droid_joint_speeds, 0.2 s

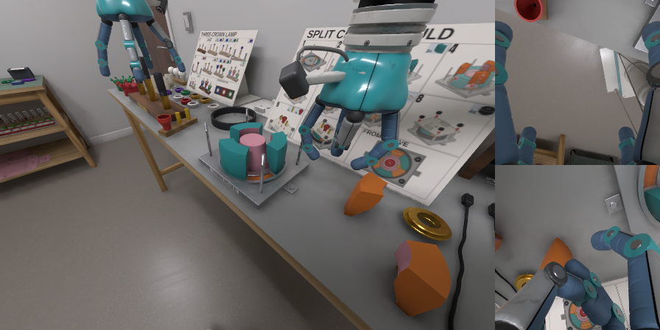R joints 74 32 -69 109 -101 94 -77, 375 -67 113, 1 -1 -100, 97 -23 1, 0, tips 0 22 81, 25 0 123, 0 -5 105, -29 0 123. L joints 100 64 -101 89 -70 74 -21, 510 308 195, -1 0 -100, 50 -87 0, 126, tips 0 73 123, 73 0 123, 0 -73 123, -73 0 123. Torso joints 495. Base. Head 11 38. Camera 161 17 251, 77 16 -62, 20 -98 0

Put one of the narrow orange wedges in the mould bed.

[-0.26, 0.49, 0.03, 0.94, -0.03, 0.00, 0.56, 1.00, 0.000, 0.000, 0.000, 0.000, 0.000, 0.000, 0.000, 0.000, 0.000, 0.000, 0.000, 0.000, 0.00, 0.00, 0.00, 0.00, 0.00, 0.00, 0.00, 0.00, 0.000, 0.000, 0.000, 0.000, 0.000, 0.000, 0.000, 0.000, 0.000, 0.000, 0.000, 0.000, 0.000, 0.000, 0.000, 0.00, 0.00, 0.00]
